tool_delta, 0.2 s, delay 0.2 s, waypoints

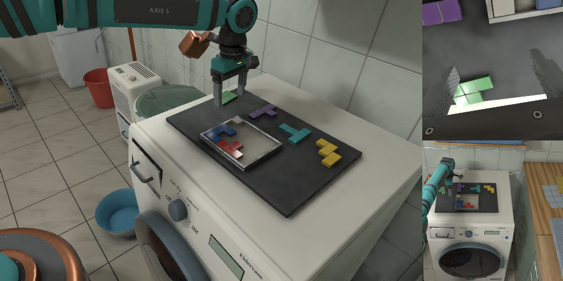R 58 410 709, 0 100 -1, -72 0 -70, 84. Camera 483, 1 63 78, 100 -1 0

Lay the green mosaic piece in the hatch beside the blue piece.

R448449517500499494503
